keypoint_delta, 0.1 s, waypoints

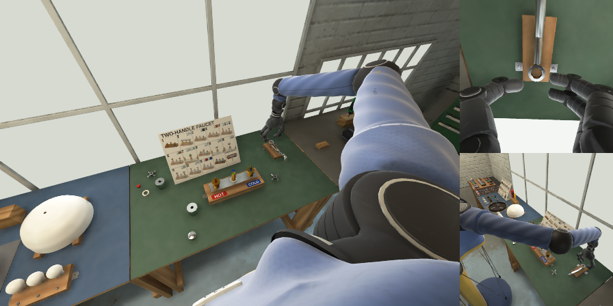R 273 773 895, -1 100 0, -93 -1 -37, 44, tips 0 -34 159, 15 32 160, -15 33 160. Base. Camera 849, 0 71 70, 100 0 0

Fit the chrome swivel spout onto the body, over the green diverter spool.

R500503499497500500505501502t500500500i500501500m500500500 B500500501
